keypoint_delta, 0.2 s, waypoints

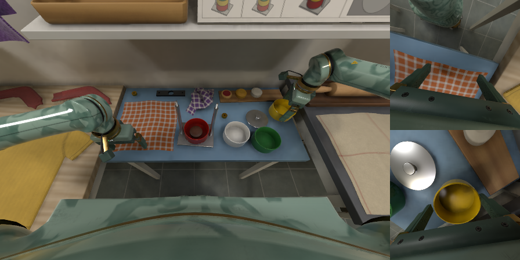R 397 461 363, 0 100 0, 40 0 92, 110. L -250 459 183, 0 100 -1, -100 0 -6, 110. Base. Camera 504, 0 88 48, 100 0 0

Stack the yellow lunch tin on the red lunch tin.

R501510502499499497498502498 L500500499500499502500500501 B500500500
